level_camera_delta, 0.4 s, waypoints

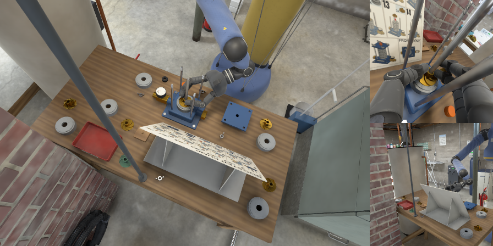R 54 785 476, -85 42 -31, -47 -38 80, 15, tips 0 -17 175, 15 23 178, -15 16 179. Base. Camera 900, 5 91 42, 100 -6 0

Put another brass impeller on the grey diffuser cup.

R500500500500500500502t500500500i500502500m500501500 B500500500
